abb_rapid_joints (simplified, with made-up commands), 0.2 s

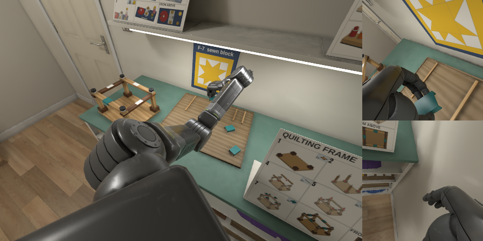R joints 119 101 -112 137 -105 83 -133, 278 -377 203, -25 5 -97, 95 -16 -26, 96, tips 15 -12 123, 21 106 124, 4 106 125, -13 107 122, -28 104 102. L joints 43 21 10 70 -35 -104 67, 491 557 127, -1 10 -100, 18 -98 -10, 28, tips 15 -23 125, 24 -66 125, 7 -65 125, -10 -41 57, -21 -40 52. Torso joints 365. Base. Head 62 46. Camera 30 71 618, 32 62 -72, 88 -47 0
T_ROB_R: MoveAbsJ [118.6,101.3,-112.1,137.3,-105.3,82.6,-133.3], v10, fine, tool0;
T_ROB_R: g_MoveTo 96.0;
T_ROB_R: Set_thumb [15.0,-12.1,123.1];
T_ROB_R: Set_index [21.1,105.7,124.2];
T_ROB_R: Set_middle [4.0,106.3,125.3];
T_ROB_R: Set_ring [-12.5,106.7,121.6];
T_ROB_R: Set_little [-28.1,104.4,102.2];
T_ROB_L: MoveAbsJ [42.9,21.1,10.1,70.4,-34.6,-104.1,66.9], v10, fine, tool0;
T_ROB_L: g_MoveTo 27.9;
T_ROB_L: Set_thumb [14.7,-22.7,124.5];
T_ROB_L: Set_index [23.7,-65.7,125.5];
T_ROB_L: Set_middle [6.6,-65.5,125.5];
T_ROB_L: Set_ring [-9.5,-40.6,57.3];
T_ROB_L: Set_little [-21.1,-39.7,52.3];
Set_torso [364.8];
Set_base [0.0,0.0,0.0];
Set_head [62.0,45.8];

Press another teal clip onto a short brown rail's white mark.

T_ROB_L: MoveAbsJ [40.1,25.8,14.1,75.1,-32.6,-105.3,62.3], v300, fine, tool0;
T_ROB_L: g_MoveTo 13.1;
T_ROB_L: Set_thumb [16.2,-39.9,120.7];
T_ROB_L: Set_index [22.6,-57.5,123.3];
T_ROB_L: Set_middle [5.9,-57.7,122.9];
T_ROB_L: Set_ring [-10.5,-41.4,56.6];
T_ROB_L: Set_little [-21.1,-40.7,51.5];
